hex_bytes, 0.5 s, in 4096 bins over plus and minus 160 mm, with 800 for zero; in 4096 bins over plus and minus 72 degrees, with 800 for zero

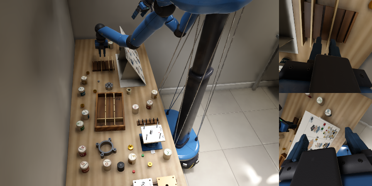R 29 818 1637, -46 87 20, 65 17 74, 94. L -237 1073 1477, 1 100 -1, -99 0 -14, 22. Base. Camera 2017, 3 71 71, 100 -5 0

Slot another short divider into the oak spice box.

8008008008008008000007DD8909088038007F8C4C800800800
